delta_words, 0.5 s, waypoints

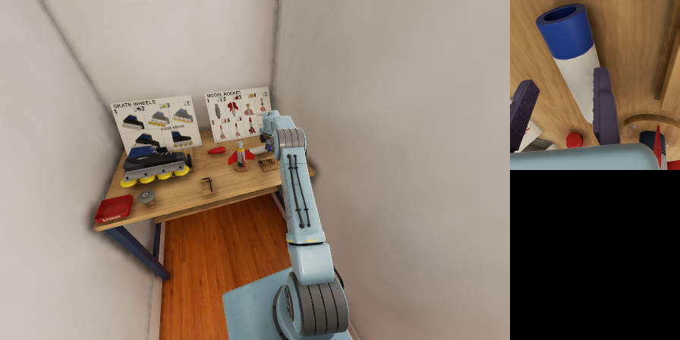R 65 561 818, -9 97 24, 36 25 -90, 54. Camera 616, 0 67 74, 100 0 0

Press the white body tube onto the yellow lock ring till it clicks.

R left 1 down 13 away 2 tipaway 0
